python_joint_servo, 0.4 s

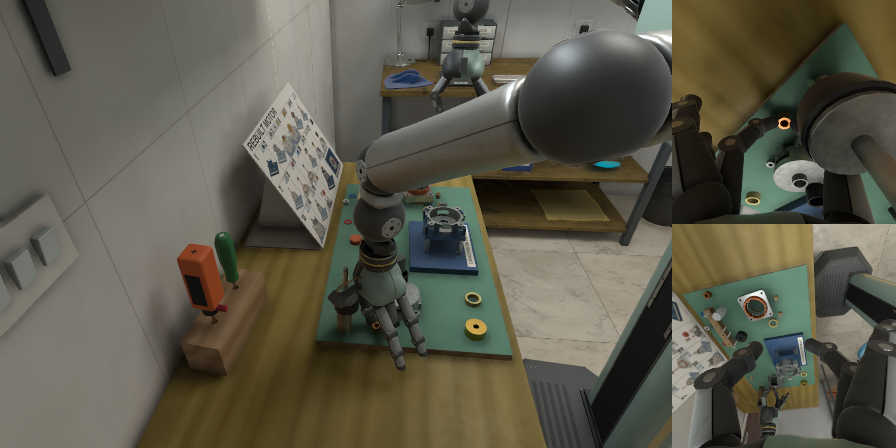R joints 127 58 -125 130 -66 16 -17, 420 -233 1080, 1 18 -98, -100 5 0, 48, tips 0 -34 145, 23 100 132, 0 32 146, -23 100 132. L joints 95 37 -126 91 -56 4 -82, 544 262 878, 0 0 -100, 71 -71 0, 11, tips 0 16 145, 23 -92 137, 0 -13 147, -23 -93 137. Torso joints 821. Base. Camera 489 771 1459, 19 -79 -58, -98 -20 -4
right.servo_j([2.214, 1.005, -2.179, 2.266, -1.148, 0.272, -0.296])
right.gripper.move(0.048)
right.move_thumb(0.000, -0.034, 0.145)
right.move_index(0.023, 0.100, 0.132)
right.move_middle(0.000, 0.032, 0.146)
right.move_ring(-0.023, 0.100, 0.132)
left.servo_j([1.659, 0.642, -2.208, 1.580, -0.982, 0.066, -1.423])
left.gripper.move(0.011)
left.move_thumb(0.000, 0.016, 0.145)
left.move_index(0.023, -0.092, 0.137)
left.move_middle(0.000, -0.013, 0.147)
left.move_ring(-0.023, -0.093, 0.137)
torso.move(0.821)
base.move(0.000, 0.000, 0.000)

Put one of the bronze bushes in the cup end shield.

right.servo_j([2.214, 1.006, -2.179, 2.267, -1.148, 0.272, -0.295])
right.move_index(0.023, 0.104, 0.128)
right.move_middle(0.000, 0.032, 0.147)
right.move_ring(-0.023, 0.104, 0.128)
left.servo_j([1.738, 0.671, -2.180, 1.647, -1.053, 0.094, -1.397])
left.gripper.move(0.000)
left.move_thumb(0.000, 0.013, 0.144)
left.move_index(0.023, -0.090, 0.138)
left.move_middle(0.000, -0.008, 0.145)
left.move_ring(-0.023, -0.091, 0.138)
